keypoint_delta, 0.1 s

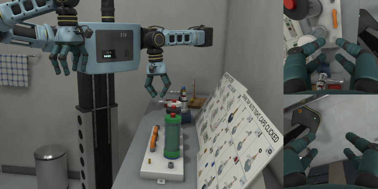R -227 115 789, 0 100 0, -46 0 -89, 56, tips 19 -36 131, 19 36 131, -19 36 131, -19 -36 131. L 71 249 1012, 10 99 -4, -95 10 29, 18, tips 19 17 131, 19 -17 131, -19 -18 131, -19 18 131. Base. Camera 464, 0 24 97, 100 0 0

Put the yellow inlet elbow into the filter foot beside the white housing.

R500500500502500504498500496t500500500i500501500m500500500r500499500 L554474523492499506499500497t500500500i500500500m500500500r500500500 B500500500
